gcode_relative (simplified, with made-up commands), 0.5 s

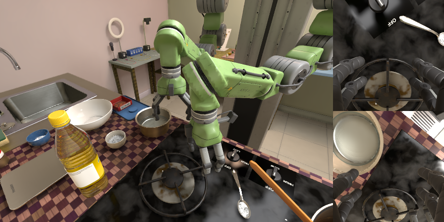R 452 -116 119, 0 0 -100, -64 77 0, 95, tips 19 -55 147, 18 55 147, -18 56 147, -18 -55 147. L 515 55 73, -6 5 -100, 55 84 1, 76, tips 18 46 147, 18 -46 147, -18 -45 147, -18 44 147. Base. Camera 797 192 444, -59 -58 -56, -68 74 -5

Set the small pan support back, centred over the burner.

T1 G91 G1 X-0.5 Y0.7 Z0.2 A0.0 B0.0 C0.0 S95.4
T2 G91 G1 X-54.0 Y35.5 Z29.0 A0.0 B0.0 C0.0 S111.1
T2 M100 (thumb) 0.0 12.2 0.2
T2 M100 (index) 0.0 -9.7 0.2
T2 M100 (middle) 0.0 -10.7 0.3
T2 M100 (ring) 0.0 12.1 0.3
